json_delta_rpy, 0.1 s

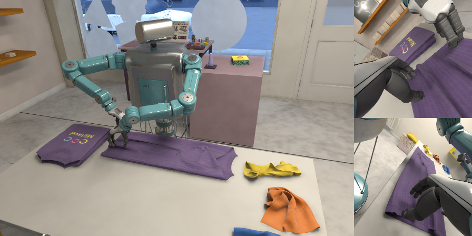R 363 -104 855, 0 2 -100, 17 99 2, 45, tips 15 17 124, 21 77 125, 4 77 125. L 515 -45 860, 0 -1 -100, -6 100 -1, 45, tips 15 -17 124, 21 -77 126, 4 -77 125. Base. Camera 1466 635 1618, -82 -30 -48, -32 95 -4

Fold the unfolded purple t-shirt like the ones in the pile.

{"right": {"position": {"x": -0.3, "y": 0.9, "z": -1.8}, "rotation": {"roll": 0.1, "pitch": -0.2, "yaw": 2.3}}, "left": {"position": {"x": 3.2, "y": -14.6, "z": -3.0}, "rotation": {"roll": -0.2, "pitch": 0.0, "yaw": -0.9}}}
